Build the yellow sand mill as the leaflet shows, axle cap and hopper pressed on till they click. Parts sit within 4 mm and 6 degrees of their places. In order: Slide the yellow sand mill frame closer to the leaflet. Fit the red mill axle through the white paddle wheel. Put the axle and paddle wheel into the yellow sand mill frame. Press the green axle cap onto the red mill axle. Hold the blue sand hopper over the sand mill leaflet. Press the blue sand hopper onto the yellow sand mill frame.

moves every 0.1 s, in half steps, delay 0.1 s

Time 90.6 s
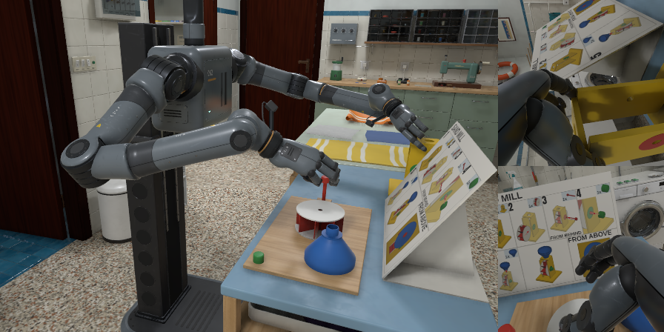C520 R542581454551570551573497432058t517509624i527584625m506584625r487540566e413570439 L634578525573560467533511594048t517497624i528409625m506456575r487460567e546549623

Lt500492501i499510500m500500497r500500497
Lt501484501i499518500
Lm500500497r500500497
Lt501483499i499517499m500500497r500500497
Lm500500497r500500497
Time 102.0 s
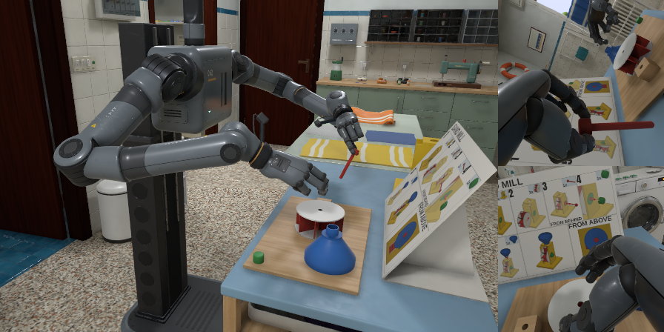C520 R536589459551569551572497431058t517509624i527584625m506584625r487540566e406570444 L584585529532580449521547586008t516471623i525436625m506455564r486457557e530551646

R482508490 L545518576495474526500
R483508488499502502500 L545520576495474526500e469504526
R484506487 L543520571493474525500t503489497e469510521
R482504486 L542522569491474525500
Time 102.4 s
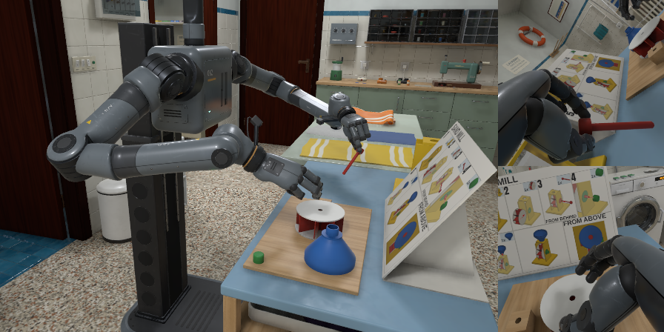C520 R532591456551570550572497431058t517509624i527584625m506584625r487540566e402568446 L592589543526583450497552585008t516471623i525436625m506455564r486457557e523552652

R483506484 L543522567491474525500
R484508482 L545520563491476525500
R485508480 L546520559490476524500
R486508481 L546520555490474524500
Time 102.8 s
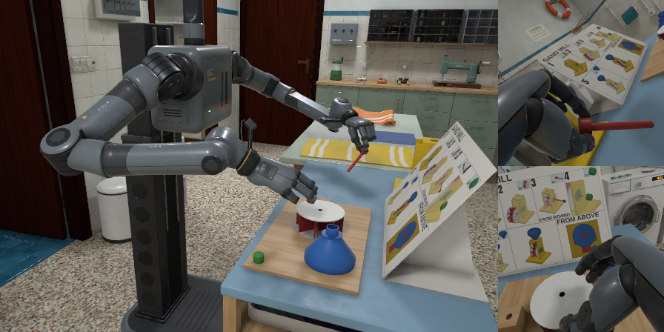C520 R528592452551570550572497431058t517509624i527584625m506584625r487540566e398565447 L603594559519583447468556577008t516470623i525436625m506455564r486457557e519553654

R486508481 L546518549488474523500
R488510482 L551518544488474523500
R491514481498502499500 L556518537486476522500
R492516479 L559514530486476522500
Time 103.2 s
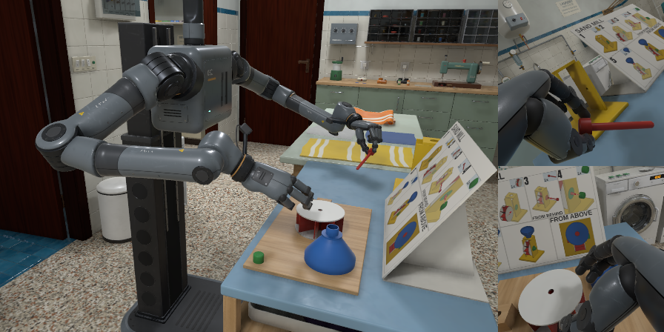C520 R526594448551570549572497430058t517509624i527584625m506584625r487540566e396564448 L612597567515581443448556565008t516470623i525436625m506455564r486457557e520556652

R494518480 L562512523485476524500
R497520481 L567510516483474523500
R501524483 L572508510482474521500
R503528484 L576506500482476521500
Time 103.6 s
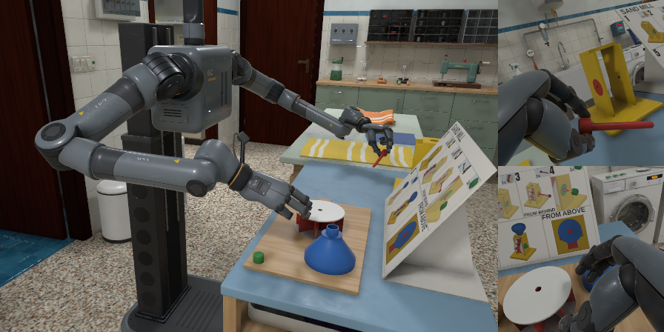C520 R526599444551570549571496430058t517509624i527584625m506584625r487540566e396564448 L627599570512575435428552547008t516470623i525436625m506455564r486457557e526559646

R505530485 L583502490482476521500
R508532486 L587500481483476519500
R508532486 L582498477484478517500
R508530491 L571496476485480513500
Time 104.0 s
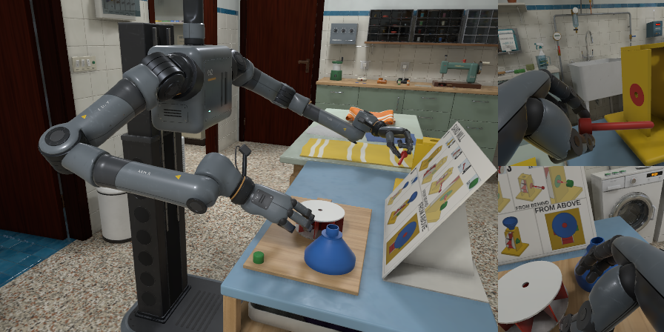C520 R527606441551570549572496430058t517509624i527584625m506584625r487540566e398566448 L647599566512567426414544526008t516470623i525436625m506455564r486457557e537561632

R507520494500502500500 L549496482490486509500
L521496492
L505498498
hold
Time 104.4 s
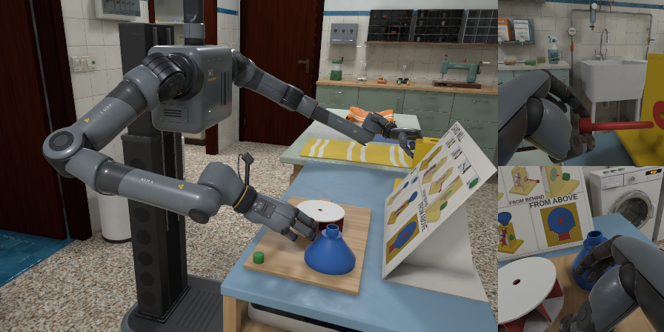C520 R528608440552570549571496430058t517509624i527584625m506584625r487540566e399567448 L652599565513565425412542521008t516470623i525436625m506455564r486457557e541561624

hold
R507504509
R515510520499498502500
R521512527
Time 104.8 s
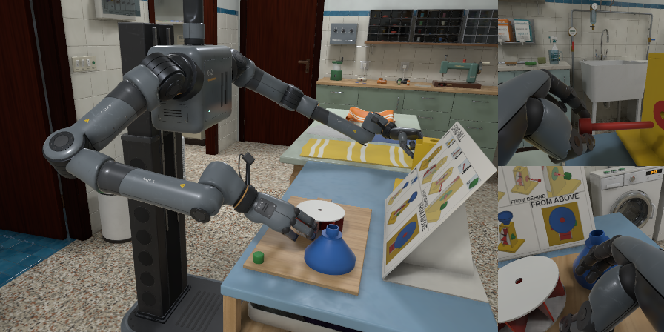C520 R530610443551571549572497430058t517509624i527584625m506584625r487540566e401568447 L652599565513565425412542521008t516470623i525436625m506455564r486457557e541561624

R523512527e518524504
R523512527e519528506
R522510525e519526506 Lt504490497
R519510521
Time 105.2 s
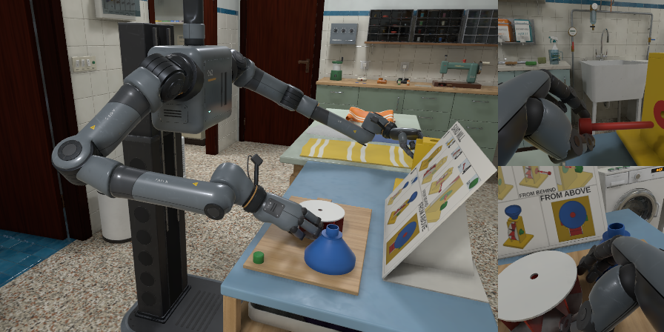C520 R535612449551571549572497430058t517509624i527584625m506584625r487540566e405574448 L652599565513565425412542521008t517470623i525436625m506455564r486457557e541561624

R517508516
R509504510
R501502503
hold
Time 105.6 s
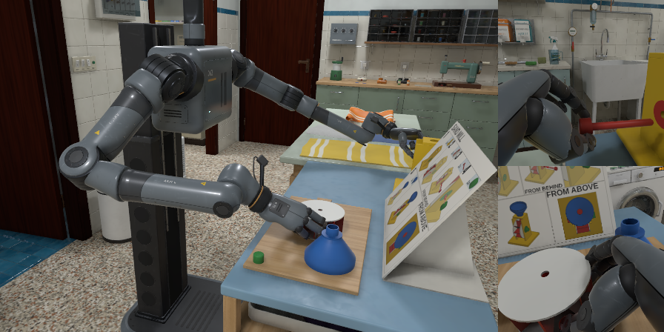C520 R537613451551571549572497430058t517509624i527584625m506584625r487540566e406576449 L652599565513565425412542521009t518471623i525436625m506455564r486457557e541561624

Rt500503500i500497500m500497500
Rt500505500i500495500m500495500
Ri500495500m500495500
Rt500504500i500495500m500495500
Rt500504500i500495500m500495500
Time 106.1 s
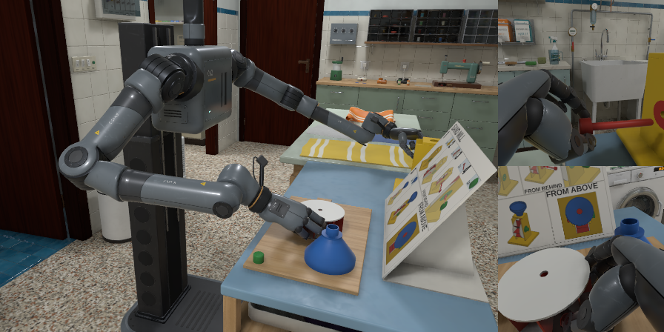C520 R537613451551571549572497430049t517514624i526579625m506579625r487540566e406576449 L652599565513565425412542521009t518471623i525436625m506455564r486457557e541561624

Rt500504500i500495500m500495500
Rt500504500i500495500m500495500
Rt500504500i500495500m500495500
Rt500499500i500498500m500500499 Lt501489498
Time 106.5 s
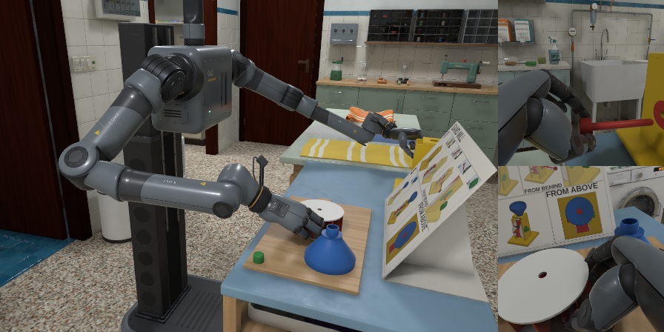C520 R537613451551571549572497430040t517517624i526573625m506573625r487540566e406576449 L652599565513565425412542521009t518471623i525436625m506455564r486457557e541561624

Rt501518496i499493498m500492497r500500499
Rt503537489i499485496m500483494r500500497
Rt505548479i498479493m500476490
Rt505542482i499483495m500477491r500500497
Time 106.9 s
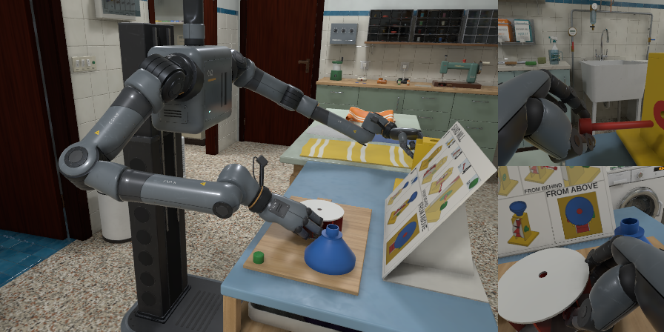C520 R537613451551571549572497430033t517521623i526568623m506573624r487540564e406576449 L652599565513565425412542521008t516470624i525436625m506455564r486457557e541561624

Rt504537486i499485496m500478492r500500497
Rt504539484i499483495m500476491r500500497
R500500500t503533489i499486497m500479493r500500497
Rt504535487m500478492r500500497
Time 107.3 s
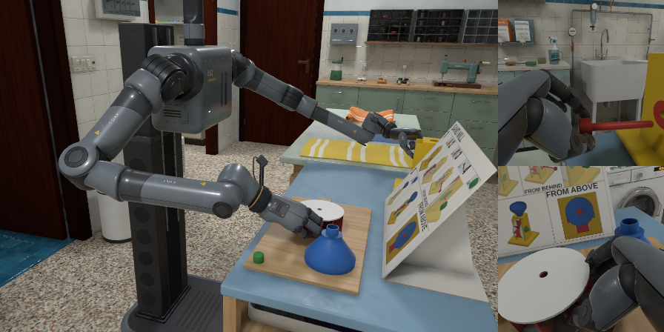C520 R537613451551571549572497430032t517522623i525568624m506573624r487540560e406576449 L652599565513565425412542521008t516470624i525436625m506455564r486457557e541561624

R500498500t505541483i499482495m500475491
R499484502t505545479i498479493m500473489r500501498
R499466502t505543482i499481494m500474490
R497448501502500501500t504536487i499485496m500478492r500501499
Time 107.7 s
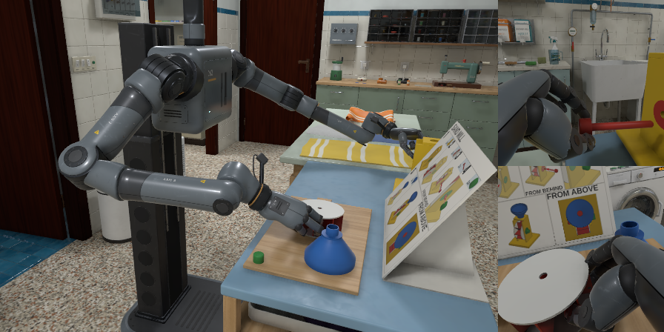C520 R537608451551571549571497430032t516522623i525568624m506573624r487541557e406575448 L652599565513565425412542521008t516470624i525436625m506455564r486457557e541561624

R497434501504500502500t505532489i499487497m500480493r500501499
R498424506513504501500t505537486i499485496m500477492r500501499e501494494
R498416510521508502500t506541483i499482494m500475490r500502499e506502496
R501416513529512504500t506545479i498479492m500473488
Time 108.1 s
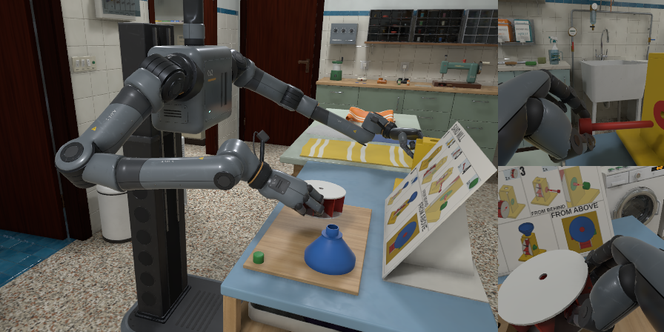C520 R536594452552567553569504428032t516522623i525568624m506573624r486542556e406574447 L652599565513565425412542521008t516470624i525436625m506455564r486457557e541561624

R505418519533514505500m500473489
R510426526534516506500i498480493
R516434533534516508500
R521442537534516508500e551512478
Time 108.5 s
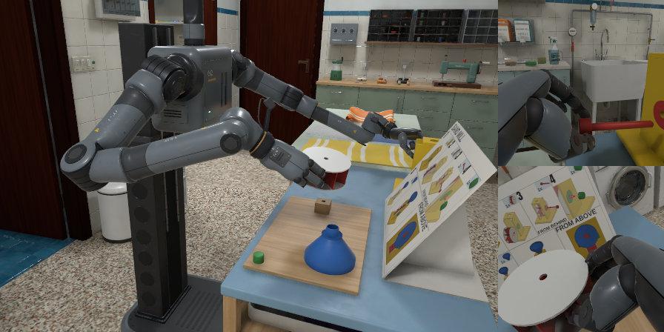C520 R538577457555556562559526424031t516523623i525568624m506573624r486543556e413574442 L652599565513565425412542521008t516470624i525436625m506455564r486457557e541561624

R525450543534516508500
R529460548534516508500
R534466552534516508500
R538474558533518510500e578514486
